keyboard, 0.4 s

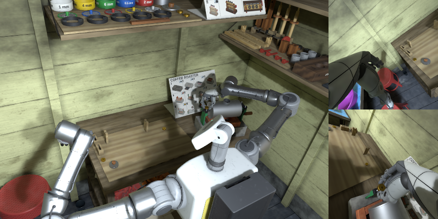R 343 962 1419, 0 100 0, -86 0 51, 18, tips 16 33 134, 26 66 135, 6 67 134, -12 46 60. L -364 880 879, 0 100 0, 49 0 -87, 104, tips 9 10 133, 25 -112 135, 7 -113 135, -11 -113 131. Base. Camera 1202, 4 58 82, 100 -7 0

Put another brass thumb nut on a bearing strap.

R> f2 s1 x15
